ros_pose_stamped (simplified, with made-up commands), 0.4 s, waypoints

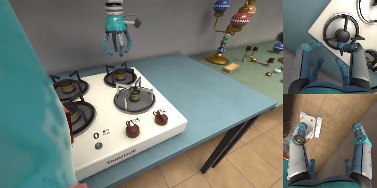R 304 -368 347, 1 1 -100, -49 -87 -1, 126, tips 0 -73 123, 72 0 123, 0 72 123, -72 0 123. L 374 530 167, -1 -1 -100, -22 -98 1, 48, tips 0 31 123, 31 0 123, 0 -31 123, -31 0 123. Base. Head 52 38. Camera 129 68 338, 49 62 -61, 78 -62 0
right_pose: {position: {x: 0.3035, y: -0.3680, z: 0.3472}, orientation: {x: -0.967, y: 0.255, z: -0.004, w: 0.004}}
right_gripper: {position: 0.1261}
right_thumb: {thumb_x: 0.0000, thumb_y: -0.0726, thumb_z: 0.1232}
right_index: {index_x: 0.0724, index_y: 0.0000, index_z: 0.1233}
right_middle: {middle_x: 0.0000, middle_y: 0.0724, middle_z: 0.1233}
right_ring: {ring_x: -0.0724, ring_y: 0.0000, ring_z: 0.1233}
left_pose: {position: {x: 0.3737, y: 0.5296, z: 0.1666}, orientation: {x: 0.994, y: -0.110, z: -0.004, w: 0.004}}
left_gripper: {position: 0.0484}
left_thumb: {thumb_x: 0.0000, thumb_y: 0.0308, thumb_z: 0.1229}
left_index: {index_x: 0.0307, index_y: 0.0000, index_z: 0.1232}
left_middle: {middle_x: 0.0000, middle_y: -0.0310, middle_z: 0.1230}
left_ring: {ring_x: -0.0308, ring_y: 0.0000, ring_z: 0.1230}
base: {forward: 0.0000, left: 0.0000, turn_left: 0.000}
head: {pan: 0.902, tilt: 0.659}

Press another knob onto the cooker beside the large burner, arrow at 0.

right_pose: {position: {x: 0.3036, y: -0.3681, z: 0.3472}, orientation: {x: -0.967, y: 0.255, z: -0.004, w: 0.004}}
left_pose: {position: {x: 0.3800, y: 0.5620, z: 0.1677}, orientation: {x: 0.998, y: -0.062, z: -0.001, w: 0.001}}
left_gripper: {position: 0.0481}
left_thumb: {thumb_x: 0.0000, thumb_y: 0.0302, thumb_z: 0.1229}
left_index: {index_x: 0.0301, index_y: 0.0000, index_z: 0.1226}
left_middle: {middle_x: 0.0000, middle_y: -0.0311, middle_z: 0.1229}
left_ring: {ring_x: -0.0305, ring_y: 0.0000, ring_z: 0.1234}
base: {forward: 0.0001, left: 0.0000, turn_left: 0.000}
head: {pan: 0.900, tilt: 0.658}
